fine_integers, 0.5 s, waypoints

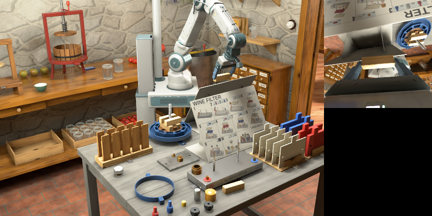R 276 -290 318, -22 41 -88, -88 -48 0, 93. Base. Camera 24 -2160 882, -3 93 -37, 100 3 -2
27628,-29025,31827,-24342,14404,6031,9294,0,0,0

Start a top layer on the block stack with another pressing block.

10145,-30709,30747,-18046,20541,4463,8310,0,0,1
